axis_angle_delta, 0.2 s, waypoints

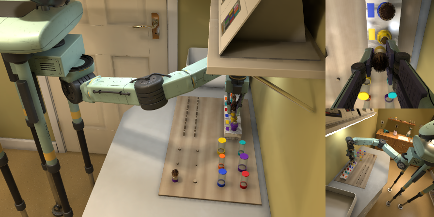R 823 69 120, -1 0 -100, 100 2 -1, 19. Base. Camera 735 -1012 868, -15 81 -57, 99 16 -3

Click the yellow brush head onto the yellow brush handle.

position: 0.7 1.6 -0.6; rotation: 0.04 -0.14 -0.99 0.5; gripper: 1.1
base: 0.0 0.0 0.0
